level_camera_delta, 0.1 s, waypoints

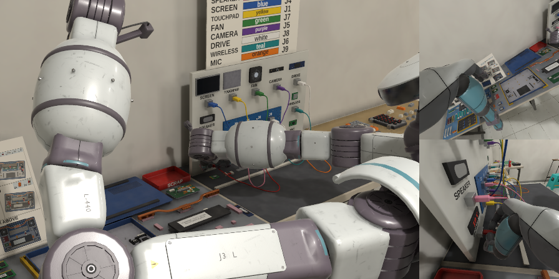R 23 853 1855, -26 80 54, 88 -3 48, 2, tips 24 42 133, 27 74 135, 9 55 88. L -242 405 1097, 0 100 0, 63 0 -78, 119, tips 21 14 152, 30 -130 154, 6 -130 154. Base. Camera 887, 1 38 93, 100 -1 0

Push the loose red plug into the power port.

R511491486500500500504t500497500i499504500m500500505 L500500500500500500500 B500500500
